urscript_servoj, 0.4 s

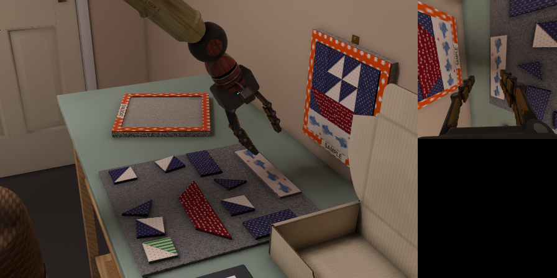R joints -2 11 29 90 0 19 -94, 734 20 116, 50 1 -87, -86 -10 -50, 66. Torso joints 119. Base. Camera 271 -937 653, 29 84 -46, 95 -32 0
servoj([-0.0270, 0.1901, 0.5123, 1.5697, 0.0044, 0.3396, -1.6465])
rq_move(128)
set_torso([0.119])
set_base([0.000, 0.000, 0.0000])

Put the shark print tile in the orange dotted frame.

servoj([-0.0305, 0.3687, 0.3979, 1.3723, -0.0081, 0.7336, -1.6281])
set_base([0.000, 0.000, -0.0001])
